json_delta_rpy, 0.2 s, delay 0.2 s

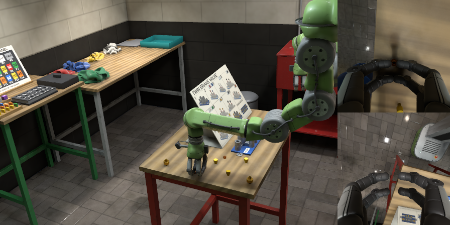R 266 -491 127, 0 0 -100, -29 96 0, 16, tips 19 -16 131, 18 16 131, -18 16 131, -18 -17 131. L 502 242 4, 0 0 -100, 15 -99 0, 8, tips 19 12 131, 18 -12 130, -18 -7 131, -18 7 131. Base. Camera -116 1402 882, 49 -77 -41, -86 -50 -9

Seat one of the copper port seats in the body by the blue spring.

{"left": {"position": {"x": -1.8, "y": -10.8, "z": 14.1}, "rotation": {"roll": 0.0, "pitch": 0.1, "yaw": 2.0}, "grip": 0.00, "thumb": {"thumb_x": 0.0, "thumb_y": -1.2, "thumb_z": -0.6}}}
